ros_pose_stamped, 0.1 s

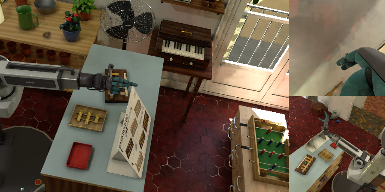R 726 -222 541, 91 -36 23, -41 -60 69, 93, tips 15 -10 122, 24 103 119, 6 105 123, -9 31 78, -19 32 71. Base. Camera 588 -1172 1584, 14 64 -75, 99 -5 14
pose: {position: {x: 0.7262, y: -0.2223, z: 0.5412}, orientation: {x: 0.609, y: 0.127, z: 0.655, w: 0.429}}
gripper: {position: 0.0931}
thumb: {thumb_x: 0.0150, thumb_y: -0.0099, thumb_z: 0.1220}
index: {index_x: 0.0239, index_y: 0.1033, index_z: 0.1191}
middle: {middle_x: 0.0061, middle_y: 0.1051, middle_z: 0.1229}
ring: {ring_x: -0.0087, ring_y: 0.0313, ring_z: 0.0784}
little: {little_x: -0.0186, little_y: 0.0320, little_z: 0.0709}
base: {forward: 0.0000, left: 0.0000, turn_left: 0.000}

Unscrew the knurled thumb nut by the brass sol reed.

pose: {position: {x: 0.7866, y: -0.0765, z: 0.4411}, orientation: {x: 0.618, y: 0.326, z: 0.658, w: 0.279}}
thumb: {thumb_x: 0.0148, thumb_y: -0.0097, thumb_z: 0.1220}
index: {index_x: 0.0233, index_y: 0.1034, index_z: 0.1191}
middle: {middle_x: 0.0059, middle_y: 0.1051, middle_z: 0.1229}
ring: {ring_x: -0.0092, ring_y: 0.0318, ring_z: 0.0789}
little: {little_x: -0.0180, little_y: 0.0322, little_z: 0.0710}
base: {forward: 0.0000, left: -0.0001, turn_left: 0.000}
